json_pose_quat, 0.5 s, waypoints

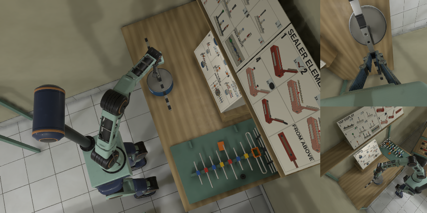R 427 440 197, 0 32 -95, -100 3 1, 14. Base. Camera 370 -372 1782, 0 33 -94, 94 -32 -11
{"arm": {"position": [0.427, 0.440, 0.197], "rotation": [0.115, -0.687, 0.708, 0.116], "gripper": 0.014}, "base": [0.000, 0.000, 0.000]}

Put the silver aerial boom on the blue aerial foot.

{"arm": {"position": [0.427, 0.440, 0.177], "rotation": [0.115, -0.687, 0.708, 0.115], "gripper": 0.000}}
